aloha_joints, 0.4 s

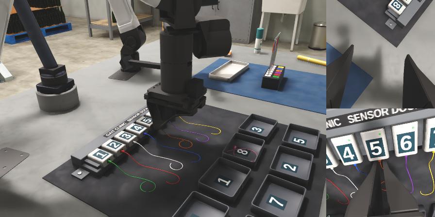R joints 40 24 96 60 91 52, 302 -56 26, 1 -1 -100, 20 98 -1, 8. L joints -10 -20 134 59 51 99, 286 195 127, 19 -60 -77, -96 -29 -1, 75. Camera 494 -520 324, -32 83 -46, 94 35 -1
[-0.166, -0.348, 2.343, 1.032, 0.894, 1.735, 1.00, 0.695, 0.423, 1.680, 1.040, 1.581, 0.899, 0.10]

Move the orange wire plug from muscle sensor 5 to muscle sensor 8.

[-0.166, -0.348, 2.343, 1.032, 0.894, 1.735, 1.00, 0.695, 0.423, 1.680, 1.040, 1.581, 0.899, 0.00]
